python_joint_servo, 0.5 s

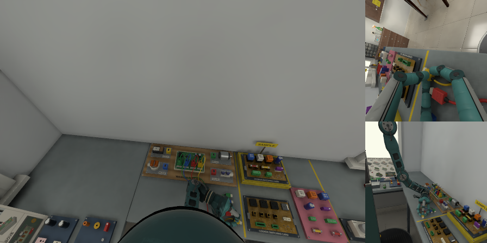R joints 12 8 50 -85 -111 -58, 231 -256 19, -46 -70 -54, 29 45 -84, 6, tips 0 -1 145, 15 8 151, -14 8 151. Torso joints 751. Base. Camera 108 -1 845, 67 -2 -74, -2 -100 0
arm.servo_j([0.217, 0.139, 0.873, -1.486, -1.942, -1.021])
arm.gripper.move(0.006)
arm.move_thumb(0.000, -0.001, 0.145)
arm.move_index(0.015, 0.008, 0.151)
arm.move_middle(-0.014, 0.008, 0.151)
torso.move(0.751)
base.move(0.000, 0.000, 0.000)

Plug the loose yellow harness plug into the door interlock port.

arm.servo_j([0.217, 0.167, 0.878, -1.485, -1.943, -1.048])
arm.gripper.move(0.000)
arm.move_thumb(0.000, 0.003, 0.142)
arm.move_index(-0.009, -0.005, 0.135)
arm.move_middle(0.011, -0.006, 0.134)
